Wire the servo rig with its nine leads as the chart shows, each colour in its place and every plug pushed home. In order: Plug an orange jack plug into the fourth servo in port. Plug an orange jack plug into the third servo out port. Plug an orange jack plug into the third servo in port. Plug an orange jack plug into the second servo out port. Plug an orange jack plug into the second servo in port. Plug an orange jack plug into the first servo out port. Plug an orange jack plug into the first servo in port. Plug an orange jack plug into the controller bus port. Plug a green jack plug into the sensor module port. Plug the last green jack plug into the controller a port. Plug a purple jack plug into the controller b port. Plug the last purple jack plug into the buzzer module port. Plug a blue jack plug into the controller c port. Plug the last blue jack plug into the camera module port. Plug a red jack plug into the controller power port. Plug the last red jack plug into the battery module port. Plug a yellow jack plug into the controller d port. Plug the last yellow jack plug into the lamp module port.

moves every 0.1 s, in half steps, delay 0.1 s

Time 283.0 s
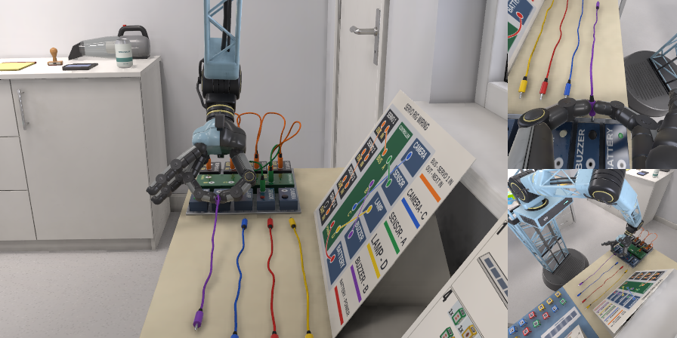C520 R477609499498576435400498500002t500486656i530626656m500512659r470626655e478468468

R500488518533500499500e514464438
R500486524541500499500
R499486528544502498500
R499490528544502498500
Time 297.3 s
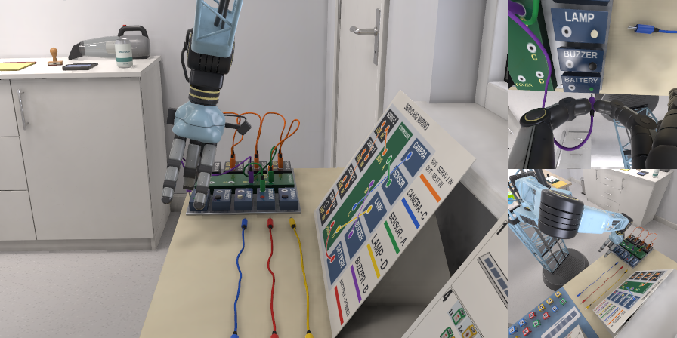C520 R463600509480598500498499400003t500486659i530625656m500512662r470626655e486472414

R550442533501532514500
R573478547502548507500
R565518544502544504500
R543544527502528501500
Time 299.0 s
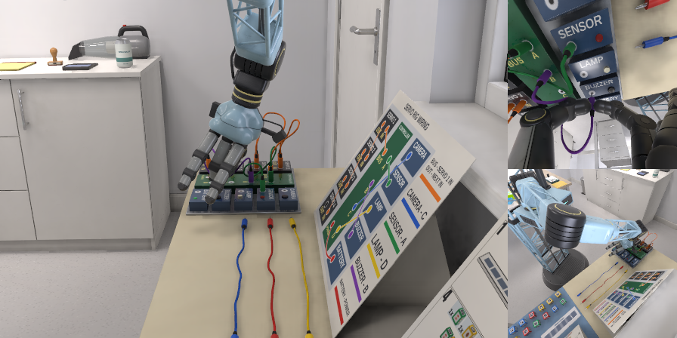C520 R478603519468594509465497406003t500486659i530625656m500512662r470626655e487483414

hold
hold
hold
Rt500499499i500499501m500501498r500499501
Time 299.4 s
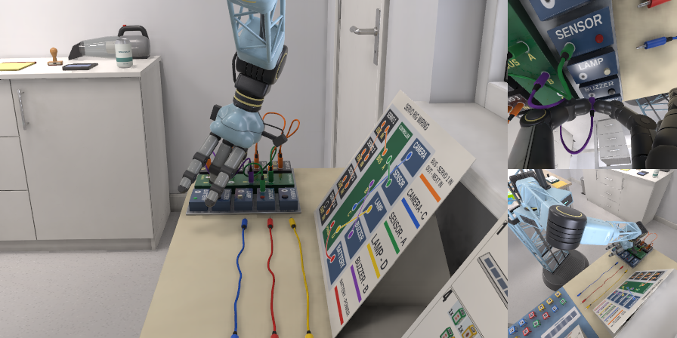C520 R478604519467594509465496407003t500486659i530625656m500512662r470626655e487483414

Rt500495499m500505497
Rt500493499m500507497
Rt500494499
Rt500497500m500503501
Rt500499500m500500501
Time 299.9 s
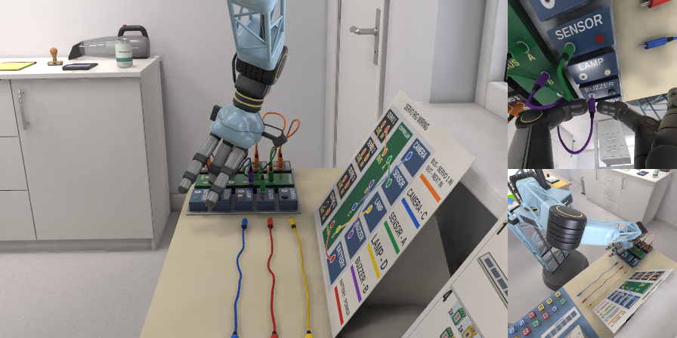C520 R478604519468594509465496407013t500481658i530625657m500517659r470625656e487483414

Rt500501500m500499501
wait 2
R494496500
R489492501
R485488502
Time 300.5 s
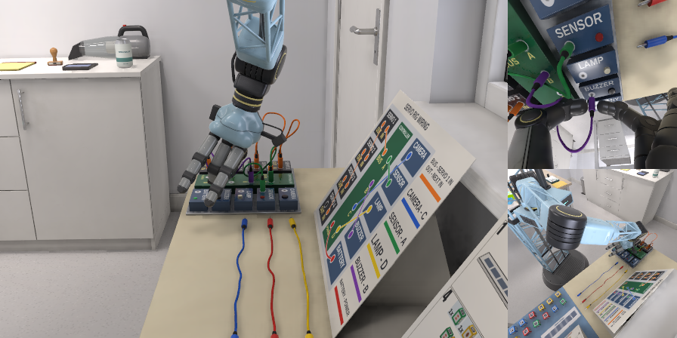C520 R478604519468594509465496407013t500481657i530625657m500517660r470625656e487483414

R487488502499500502500
hold
R497498500
hold
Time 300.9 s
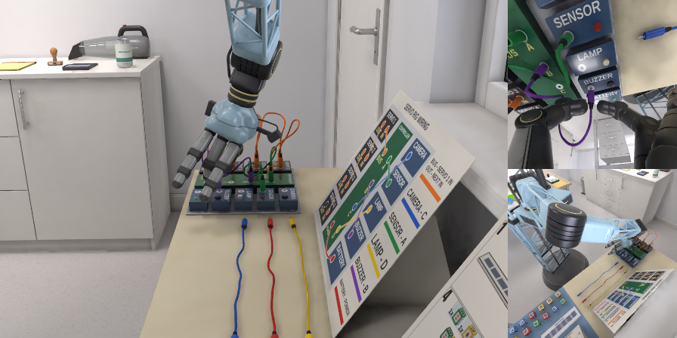C520 R475602519467594508465496407013t500481657i530625657m500517660r470625656e487481414

hold
Rt500501500m500498500
Rt500504500m500495500
hold
Rt500504500m500495500
Rt500504500m500495500
Rt500499500m500498500
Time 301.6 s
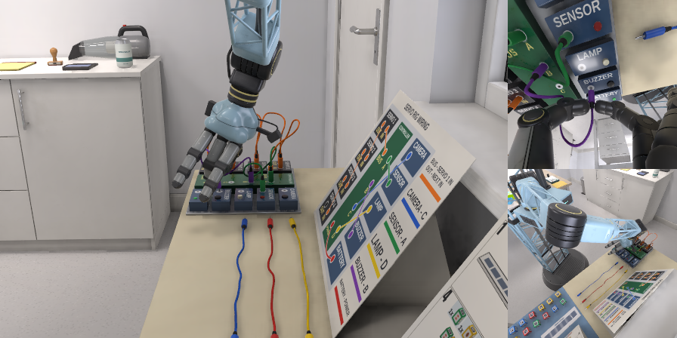C520 R475602519467594508465496407005t500484658i530625657m500513660r470625656e487481414

Rt500505497i500497503m500489494r500497503
Rt500512492i500494505m500479486r500494505
Rt500518488i500493506m500473479r500493506
Ri500492506r500492506
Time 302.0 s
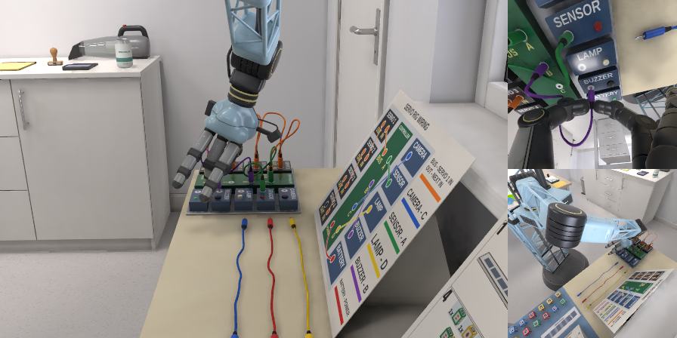C520 R475602519467594508465496407004t500484658i530622659m500511660r470623659e487481414

Rt500519488i500492506m500471479r500492506
Ri500492506r500492506
Ri500492505r500492505
Rt500519487i500508494r500508494
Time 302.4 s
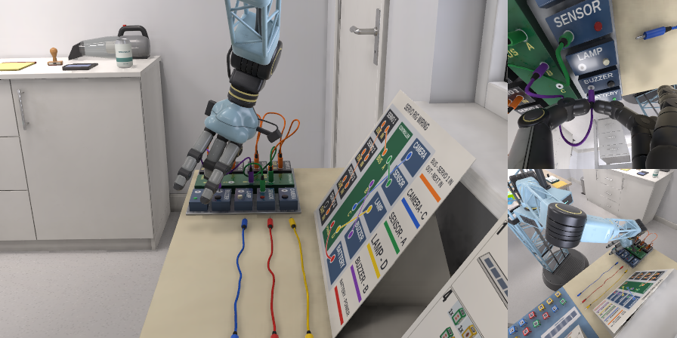C520 R475602519467594508465496407003t500484658i530613666m500511660r470613666e487481414

Ri500515488r500514489
Ri500514489r500513490
Ri500508493r500508493
hold
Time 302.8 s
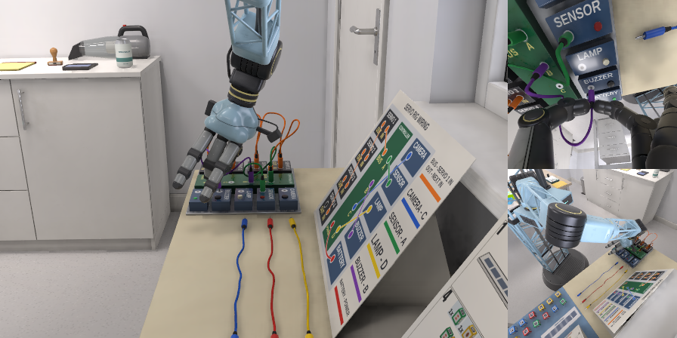C520 R475602519467594508465496407003t500484658i530624658m500511661r470623658e487481414

Ri500502498
hold
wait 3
R501502498
R504504498
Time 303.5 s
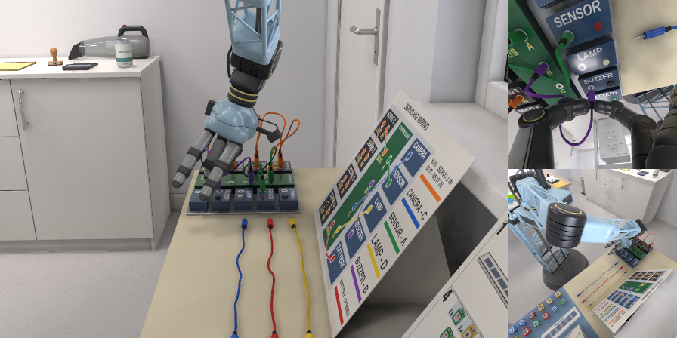C520 R476602519467594508465496407003t500484658i530626655m500511661r470626656e487481414

R504508498
R501514498
R500516500
R501516498
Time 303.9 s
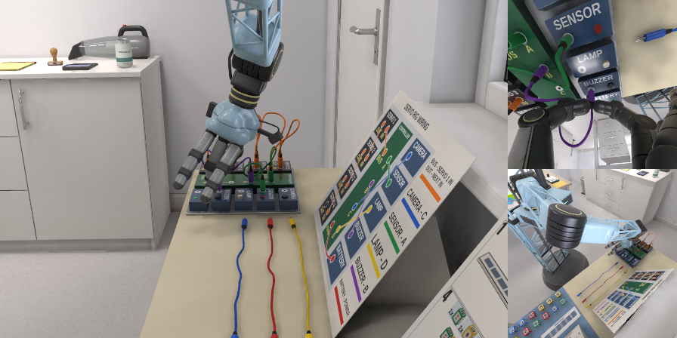C520 R476603519467594508465496407003t500484658i530626655m500511661r470626656e487482414

R501518498
R500518500
hold
hold
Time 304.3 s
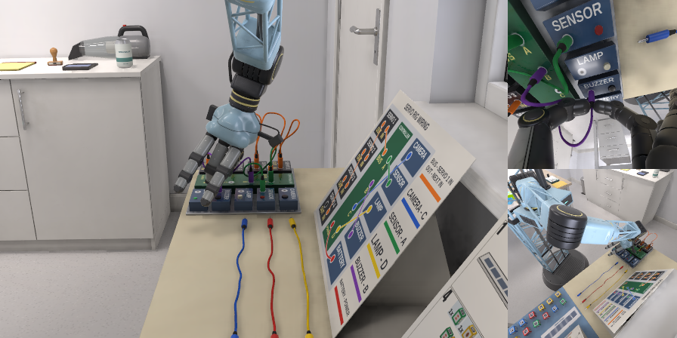C520 R476604519467594508465496407004t500485658i530626655m500512660r470626656e487483414

R500512497t500500501i500499502m500490494r500499501
R500510497t500496500m500506500
R500508500t500495500m500508500
R500502500m500510501
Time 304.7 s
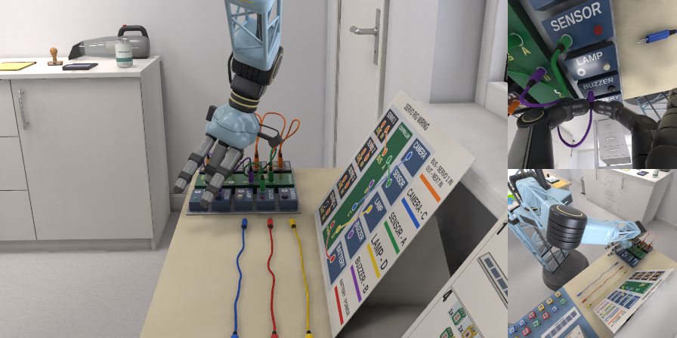C520 R476605519467594508465496407006t500483658i530625656m500512659r470625656e487483414

R501494498t500497500m500505500
R507488498t500499500m500500501
R517482496t500501500m500498500
R526472491
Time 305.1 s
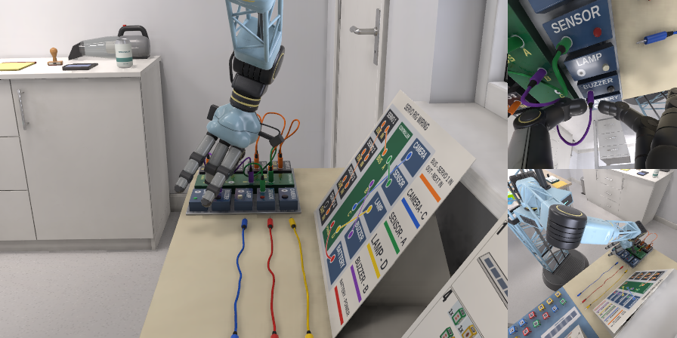C520 R477604519467594508465496407016t500479658i530625657m500519660r470625656e487483414

R524448481
R515428471500502500500
R510414461498514496500
R509416453498530493500
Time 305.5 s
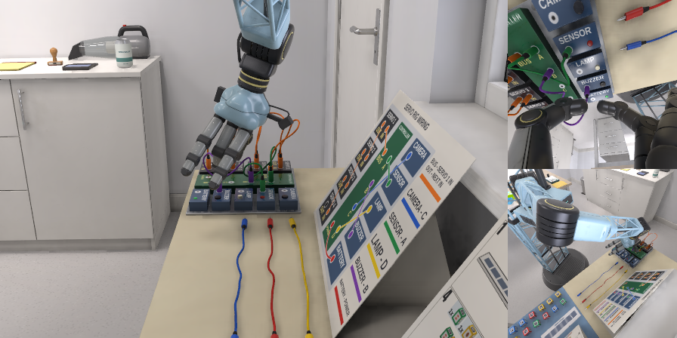C520 R481592514468594509463496407014t500480658i530625657m500518660r470625657e486476409

R512448452496548489500
R516488458492560488500e478428468
R516510463488566487500e483436496
R517512465486568488500
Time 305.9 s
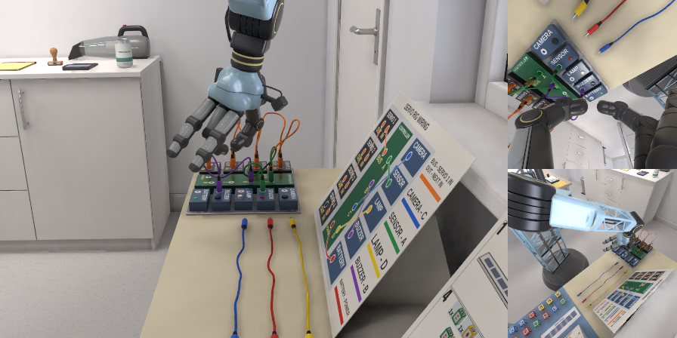C520 R484584505480597514432497427014t500481658i530625657m500518660r470625657e481459399

R516512463486566488500
R517514465485566490500
R519518466482568490500
R517526465481568494500
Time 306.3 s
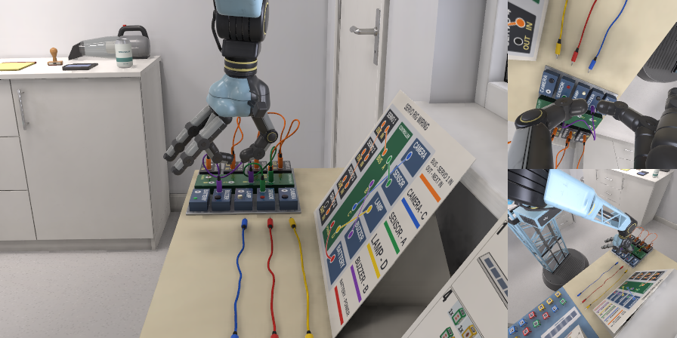C520 R488587497494599510405497469014t500481658i530625657m500518660r470625657e477445403

R515552465484554497500e507502543
R509580468489536498500e518536534
R504582474493518499500e520546526
R500562484e515538516
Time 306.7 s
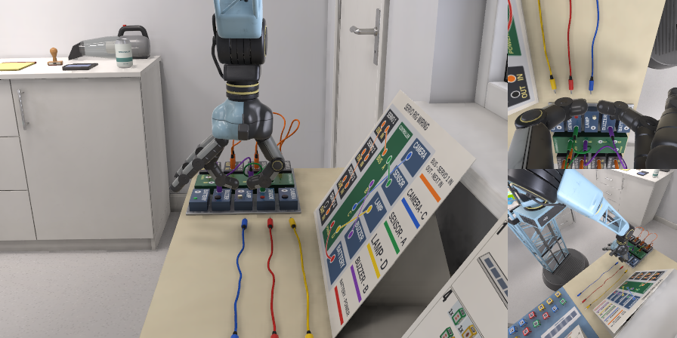C520 R490600490498600501400498504014t500481658i530625657m500518660r470625657e478444412

R500532494e509522508
R498512499
hold
hold
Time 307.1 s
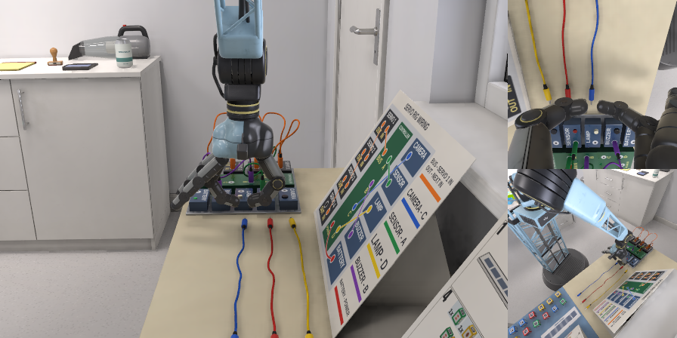C520 R490606489498600501400498505014t500481658i530625657m500518660r470625657e481450414

R500518497
R500536497
R498548499
R497544500498500499500
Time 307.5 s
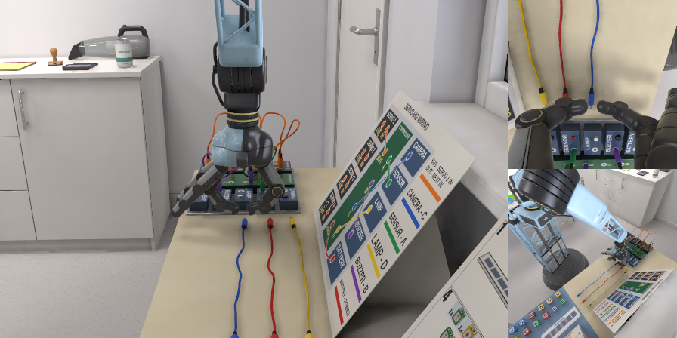C520 R490611489498600501400498505014t500481658i530625657m500518660r470625657e482453415

R490530499
R486514501
R491510498
R501510498
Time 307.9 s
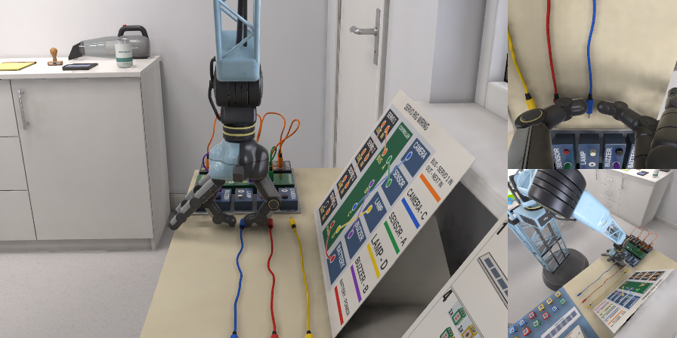C520 R488617489498600500400498505014t500481658i530625657m500518660r470625657e483457418

R503508500
hold
hold
Rt500499501
Rt500502501m500497501
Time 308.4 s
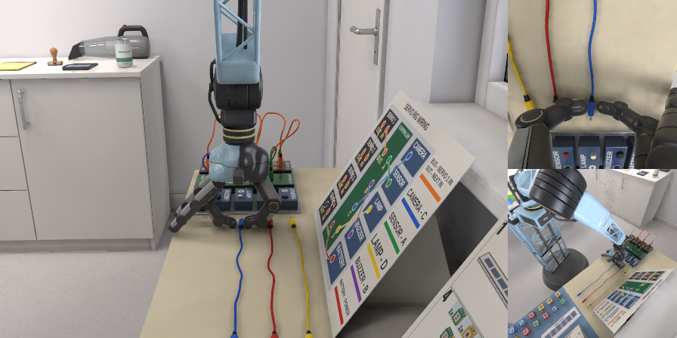C520 R489618489499600500400499505012t500481657i530625657m500517660r470625657e483457419

Rt500503501m500496501
Rt500504501m500495501
R500504500m500495500
Rt500499500m500499500
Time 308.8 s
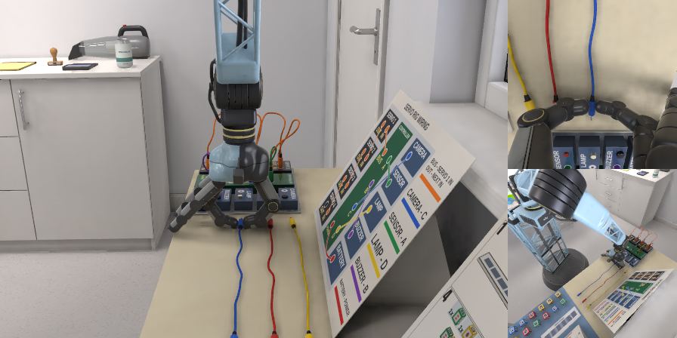C520 R489617489499600500400499505006t500484658i530625657m500514660r470625657e483457419

Rt500505497i500497503m500489494r500496503
Rt500512492i500493506m500479486r500494505
Rt500517489i500493506m500473480r500493506
R500494500i500492506m500475482r500492506
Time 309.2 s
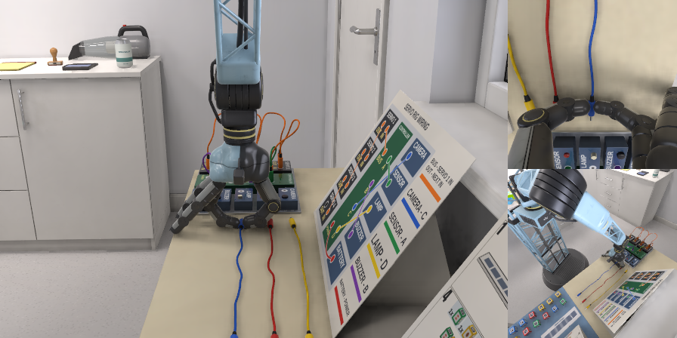C520 R489618489499600500400499505003t500485656i530620661m500511658r470620660e483458419

R500478500t500517490i500492506m500475483r500492506
R502468504494500500500i500492506r500492506
R503468508483498504500i500492505m500474482r500492505
R507476514473496506500i500492505r500492505
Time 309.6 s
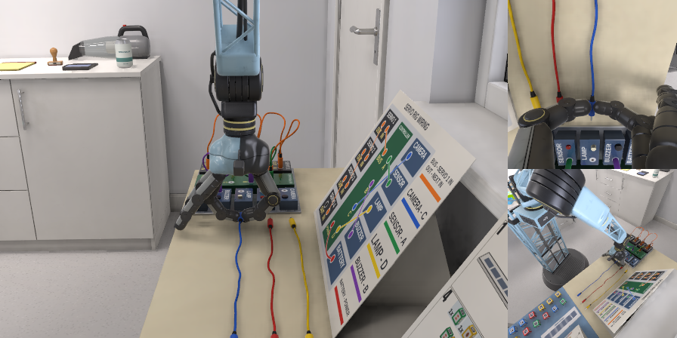C520 R489613489497600495400498504002t500486656i530611668m500511659r470611667e482454421

R504484517469496508500i500492505r500492505
R504488517467496508500i500492505r500492505
R505488518464496508500i500492504r500492504
R505490518462496507500r500491504
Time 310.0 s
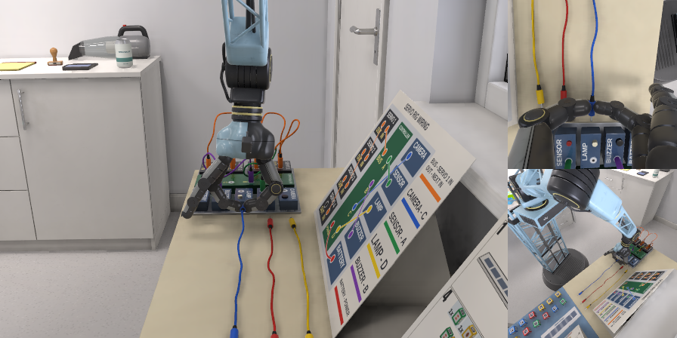C520 R490610491493597476400493502002t500486656i530603673m500511659r470603672e483456431

R504490517462494507500
R504490517464494508500i500496502r500496502
R507488517465494507500
R505490515466494505500
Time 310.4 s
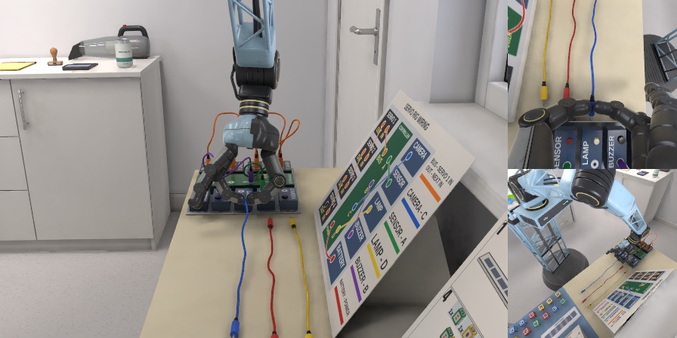C520 R491607494488587452401487501002t500486656i530597675m500511659r470595676e482462449

R504490514469494505500
R502494510478496504500
R502498504
R500500500497498500500
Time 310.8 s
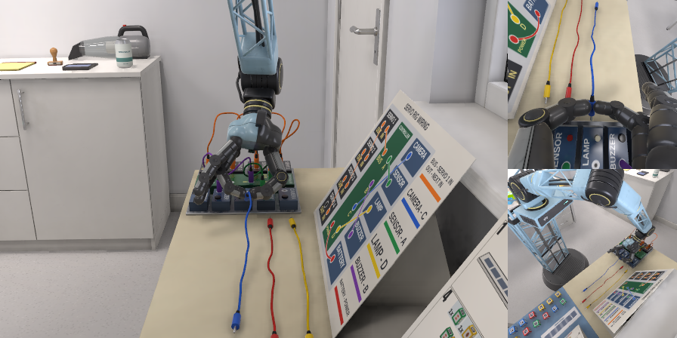C520 R492606496487576437401484500002t500486656i530595676m500511659r470595676e480469463

R498500499498498499500
hold
Ri500516491r500513493
Ri500518490r500518490
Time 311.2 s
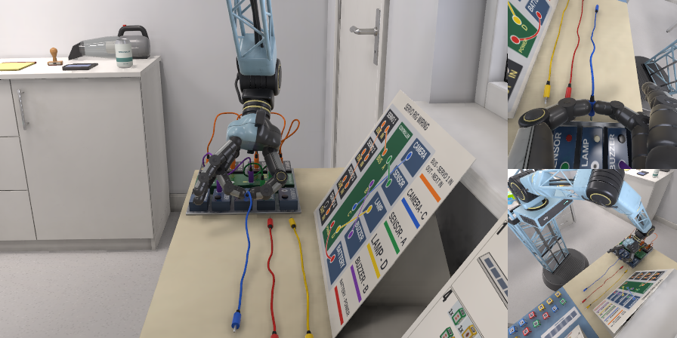C520 R492606496488576436401484500002t500486656i530595676m500511659r470595676e480469464

Ri500517489r500517490
Ri500516488r500517488
Ri500515488r500513490
Ri500510492r500510492
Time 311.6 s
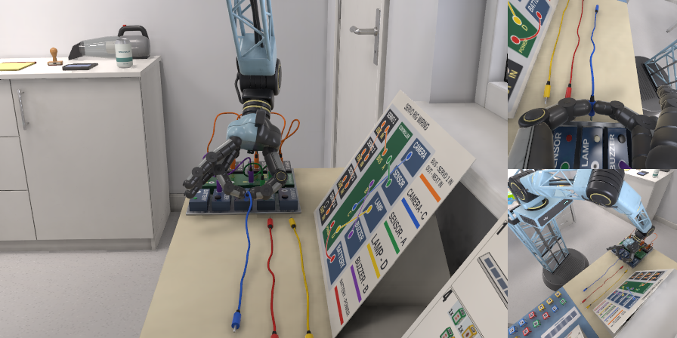C520 R492606496488576436401484500002t500486656i530617663m500511659r470616663e480469464

Ri500506495r500506495
Rr500504497
hold
hold
R501512511
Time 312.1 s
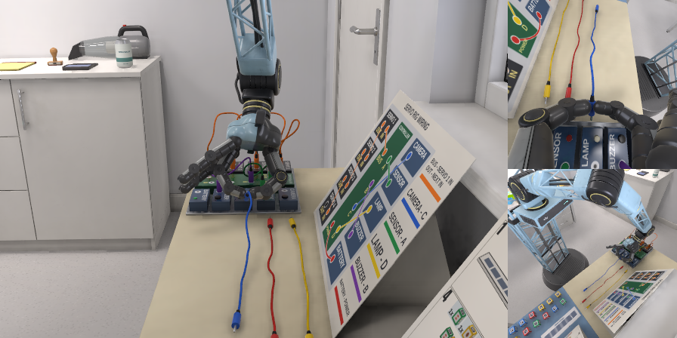C520 R492606496488576436401484500002t500486656i530626656m500511659r470625656e480469464

R500520521
R499514523507502498500
R500498518520504496500
R500488518532504494500
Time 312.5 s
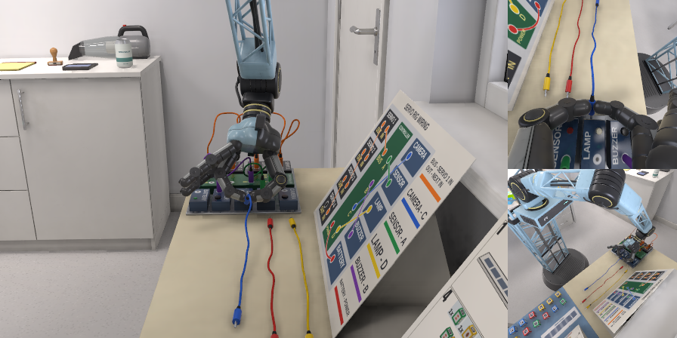C520 R492608499488578438401485500002t500486657i530626656m500512659r470625656e479472466

R497486524539504492500
R496486529543504493500
R496490529543504493500e510460419
R499494523539504494500
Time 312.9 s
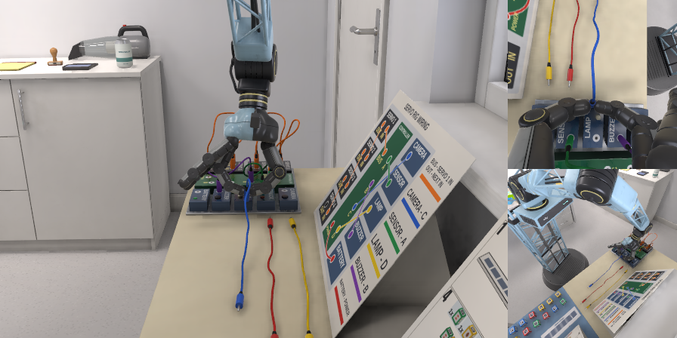C520 R491606504492592461400491500003t500485658i530626656m500512661r470625656e481462454

R498494517534504495500
R499480510
R499460504507500498500
R495436509495494496500
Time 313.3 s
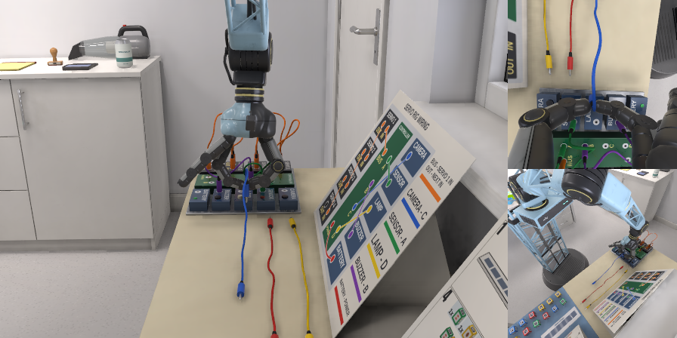C520 R491604507495598479400495500003t500485658i530626656m500512661r470625656e482456442

R491424519489486491500
R478444553489466491500
R466476585493446496500
R461496599496438499500
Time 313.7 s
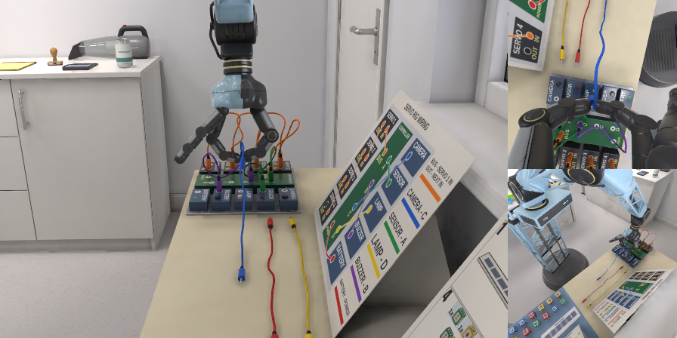C520 R488591515504596474401500483003t500485658i530626656m500512661r470625656e478446448

R461504596498438499500
R468520573500452500500
R479540548500468500500
R492548522e505540525
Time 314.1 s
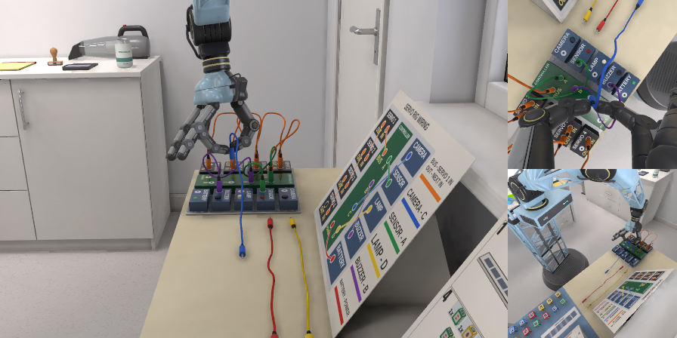C520 R482594533514596476416499447003t500485658i530626656m500512661r470625656e475449463

R496542507501494498500e506534511
R498526499
hold
hold
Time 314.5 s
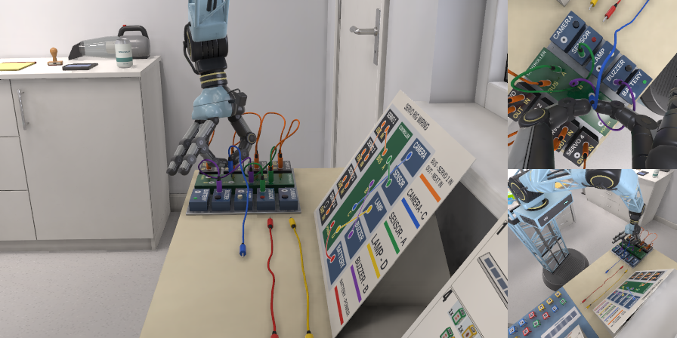C520 R481601535516596477418500443003t500485658i530626656m500512661r470625656e475456467

hold
R501500498
hold
R501504498502502504500
R503510500502502507500
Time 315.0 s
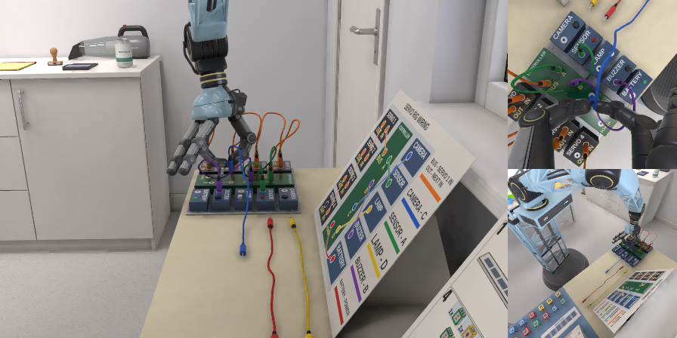C520 R481601534515596477418500443003t500485658i530626656m500512661r470625656e476456467

R503514500503500508500
R500516500503500508500
R500514500
R500516500
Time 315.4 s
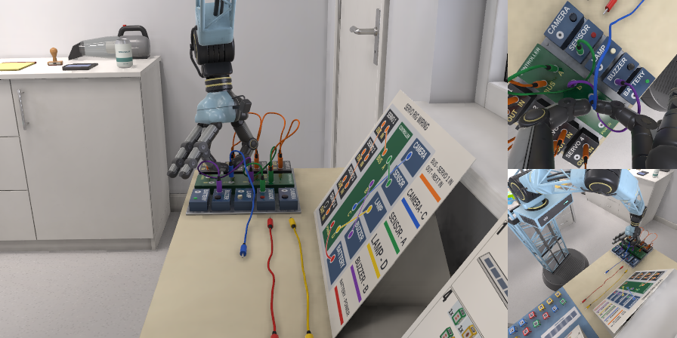C520 R481604534510597479418496443003t500485658i530626656m500512661r470625656e477459464

R500518500
R500520500
R500520500
R500524500
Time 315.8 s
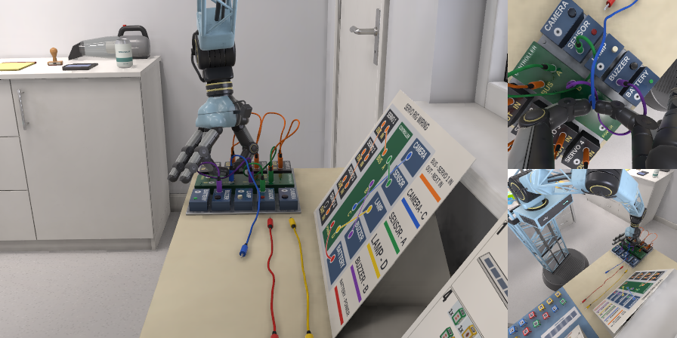C520 R481607535510597479418496443003t500485657i530626656m500512660r470625656e478461465

hold
hold
hold
hold
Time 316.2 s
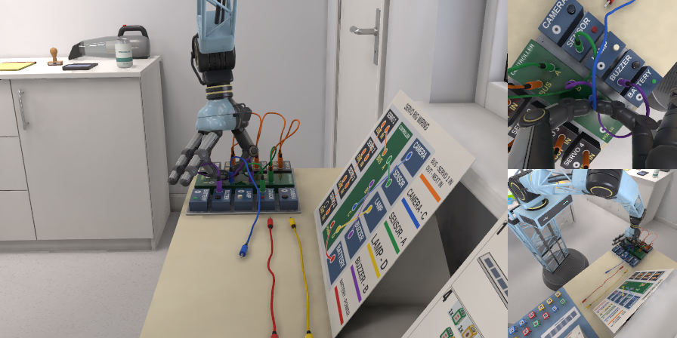C520 R481608535510597479418496443004t500486657i530626656m500513660r470625656e478463465

R501510498
Rt500498501i500499501m500493496r500499501
R501506498t500494501m500505500
R501504498t500493501m500506500
R503498500t500494501m500508501
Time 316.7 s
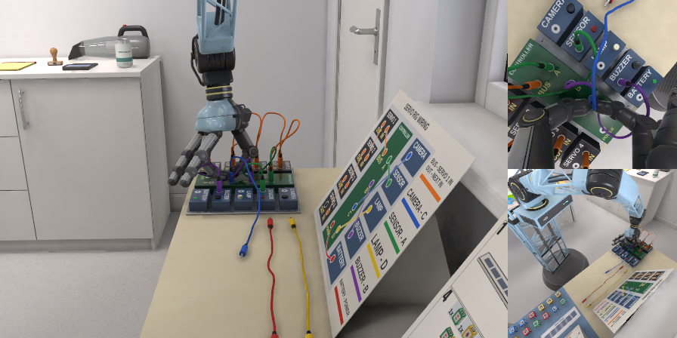C520 R481609535510597479418496443005t500484657i530625656m500512659r470625657e478463466

R500494500t500498501m500506501
R500490500
R500486500t500501500
R500468500m500500501
